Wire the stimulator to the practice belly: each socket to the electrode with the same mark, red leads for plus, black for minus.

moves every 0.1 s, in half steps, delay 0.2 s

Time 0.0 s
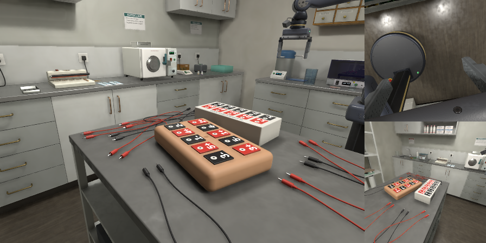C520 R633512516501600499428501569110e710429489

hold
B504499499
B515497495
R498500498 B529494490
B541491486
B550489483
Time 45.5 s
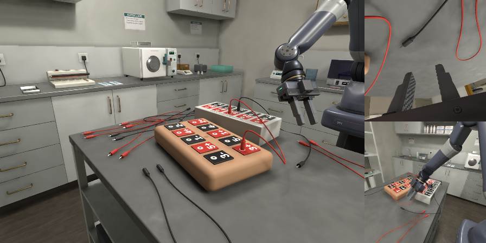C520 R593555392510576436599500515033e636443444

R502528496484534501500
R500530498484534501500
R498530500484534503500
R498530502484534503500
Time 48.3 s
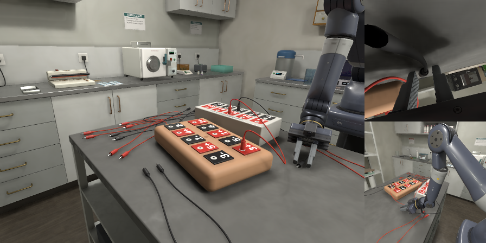C520 R587580381452552430582499443014e620465425

hold
hold
hold
R500488502
R500468502504500500500
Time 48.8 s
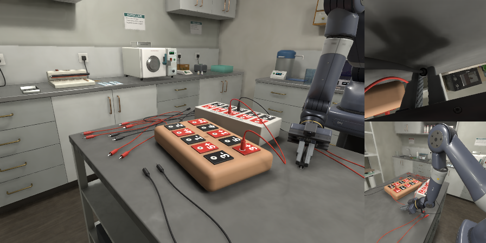C520 R587580381452552430582499443010e620465425

R502448500512490505500
R502436498519480510500
R502430500525476512500
R504430500525476514500
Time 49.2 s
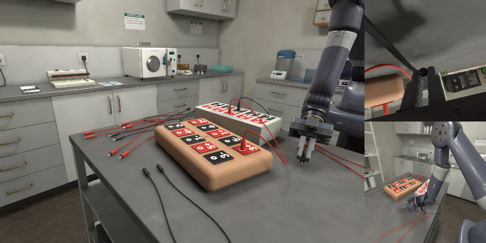C520 R587573381454556431585505448010e628454429

R504430498525474514500
R504432498525474512500
R502432500525476512500
R498434500525476512500
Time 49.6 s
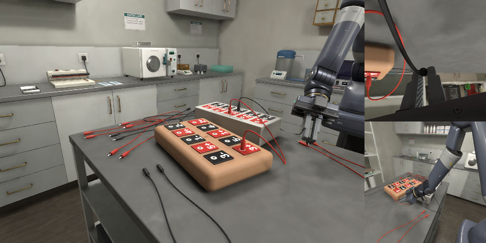C520 R587557380461564434592522467010e642441436

R492438497525476512500
R486442497525476512500
R474446494525476512500
R465450491525476512500
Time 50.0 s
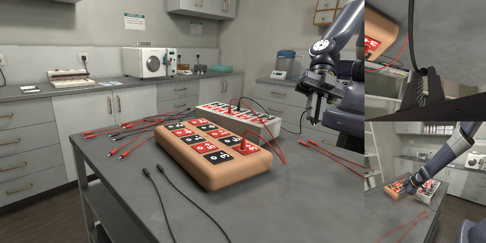C520 R586543379466573440593535490010e654434440

R455462488527476512500
R445472487527476514500
R441484487525476514500
R439490487525476512500
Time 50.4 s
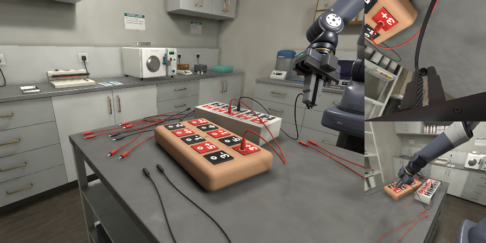C520 R575533376469581450588544517010e653435439

R437496485527476512500
R437500485525476514500
R437500485525474514500
R437500485525476514500
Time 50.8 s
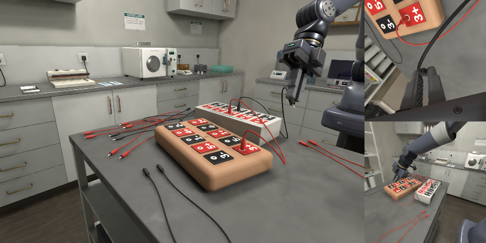C520 R563532373470586460580546539010e644441433

R437500485525476514500
R437502485525476512500
R437500485525476512500
R437500485525476514500
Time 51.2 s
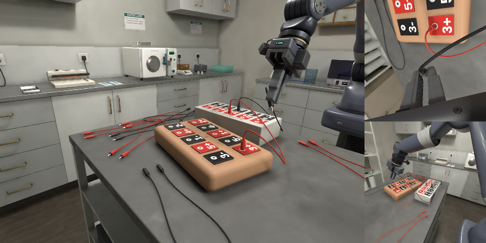C520 R549532369468590471565543562010e634449427

R437502487525476514500
R437506487525476514500
R439514485525474514500
R441518485523474514500
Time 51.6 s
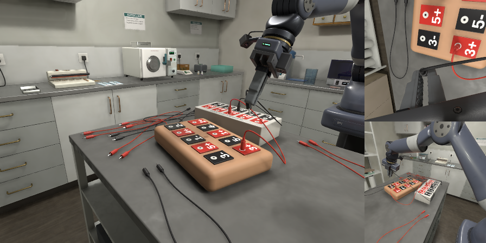C520 R535534366464592482548534580010e625462420

R447530486523476514500
R455542488525474516500
R469552489525474516500
R482556495525474514500
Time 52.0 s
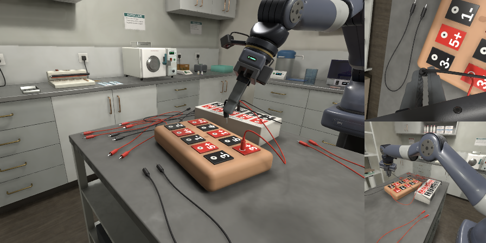C520 R523541364459591492530521593010e617478413

R494552498525472514500
R498542498523472514500
R500522500515482509500
hold
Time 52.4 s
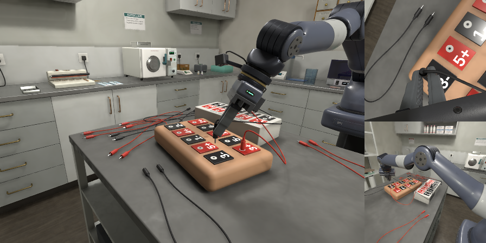C520 R520553363450587500509505599010e617483410

hold
hold
R502510500
R504522502
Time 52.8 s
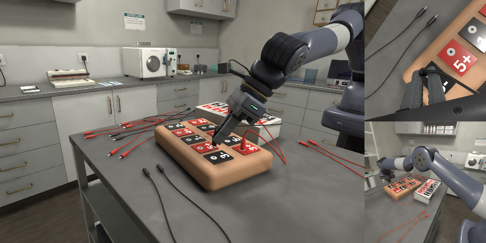C520 R520555363448585502504500600010e617483409

R504522502
R504512502
R502508502
R502508502
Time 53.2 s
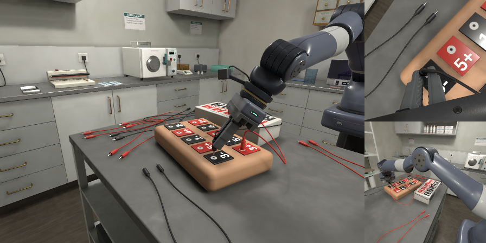C520 R520559363448585502504500600010e617484409

R502510502
R502510502
R502514500
R502520500
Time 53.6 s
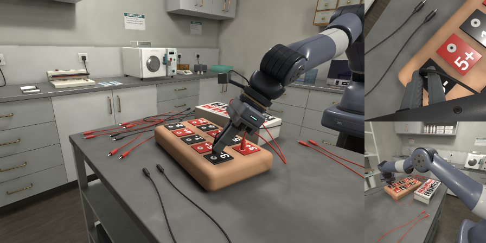C520 R520561363448585502504500600010e617484409

R502528500
R502532500
R502532500
hold
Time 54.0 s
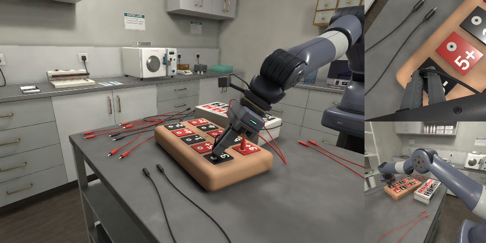C520 R520563363447585502504500600010e616485409

hold
R502510500
R502500500
R502496500
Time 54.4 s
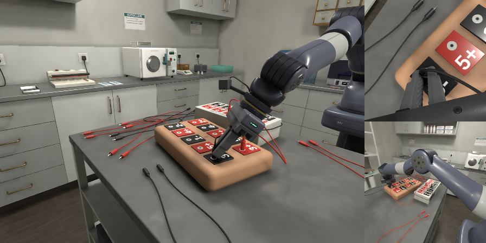C520 R520564363447585502504500600010e616486409

R502492500
hold
hold
R502492500500500500510
R502492500500500500509
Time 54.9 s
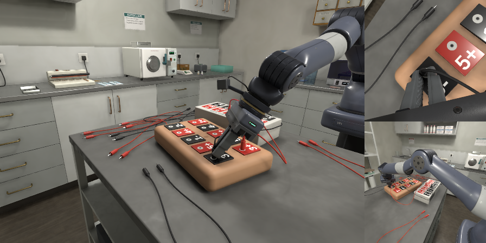C520 R520564363448585502504500600010e616486409

hold
hold
R506492502500500500509
R516478501
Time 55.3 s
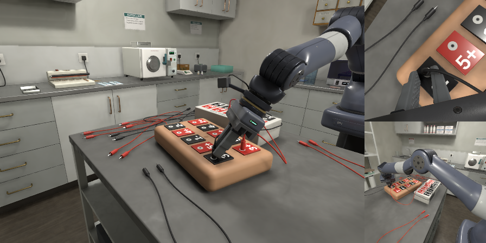C520 R520563363448585502504500600019e616485409

R524460502
R530444502
R532434505504494496500
R533436509515484489500
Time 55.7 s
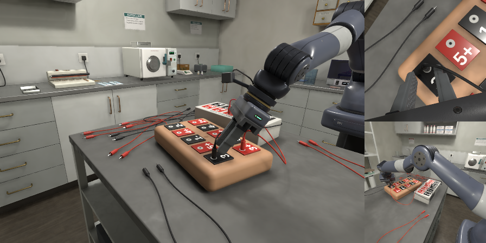C520 R524558363448585502504500600028e620477410

R539448519521478484500
R552468528523476484500
R563482533525476484500
R567492534526476482500
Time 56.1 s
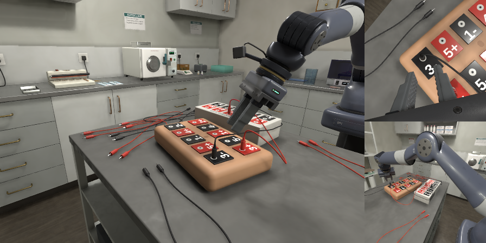C520 R532545366455589506491489599028e625468412

R569496534524476482500
R567496534524476482500
R565496534524476482500
R565496534524476482500
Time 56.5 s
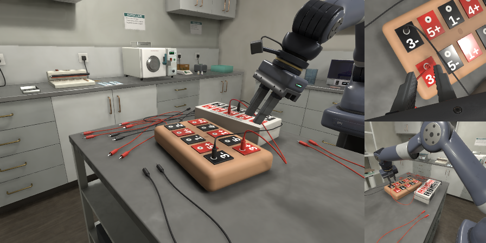C520 R546543373464592515470474592028e631460414

R567496534525476484500
R567496534525476484500
R565498534524476482500
R565498534524476482500
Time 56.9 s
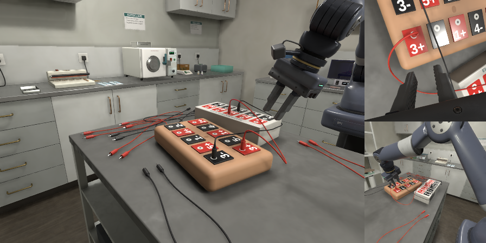C520 R561543380472592526450463578028e637453416

R565496534524476482500
R566496532524476482500
R566496532523476484500
R565496534525476484500
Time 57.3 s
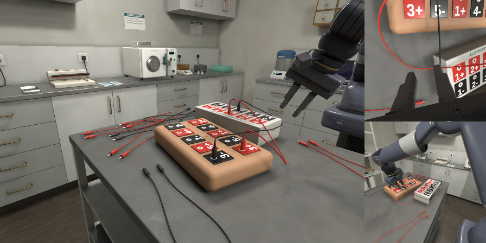C520 R575542387479590538431459559028e643449417

R566496532525476484500
R566498532524476482500
R566498532524476482500
R564502531523476484500
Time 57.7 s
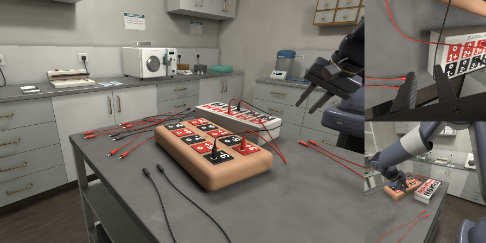C520 R590542394481584550417459537028e649445417

R564510531523476484500
R560518529524478482500
R554530525526476482500
R546544522523476484500
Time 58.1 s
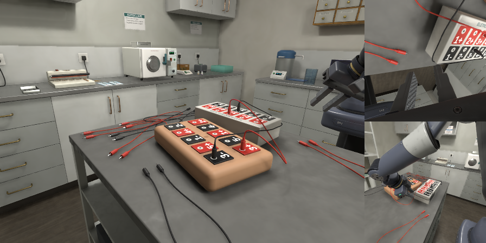C520 R605544401481576563406467511028e655443416

R535556517523476484500
R519564510524476482500
R508570503524476482500
R502570500523476484500
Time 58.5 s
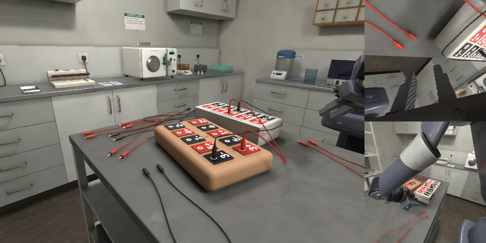C520 R612553404478567571403478490028e654450406

R498564500523476484500
R498550500523476484500
R498532500517480487500
hold
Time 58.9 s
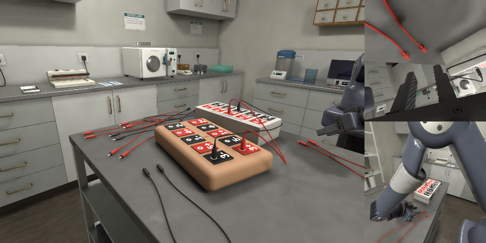C520 R613568404472556578405494470028e650463395

R500502502500498498500
hold
hold
R502498502
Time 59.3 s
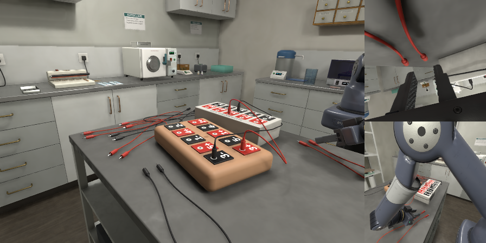C520 R612571404469553579407501463028e650465393

hold
R502498504
hold
hold
R500498502
